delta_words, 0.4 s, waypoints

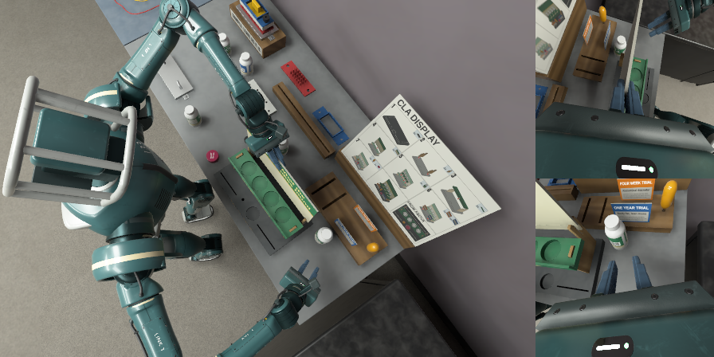R 131 1047 4, 45 69 58, 79 -1 -61, 28. L 29 879 300, 39 75 -54, -81 0 -58, 4. Base. Camera 2005, -1 96 28, 100 1 0

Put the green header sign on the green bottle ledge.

L down 26 away 1 tipaway 0 close 4 B500500500
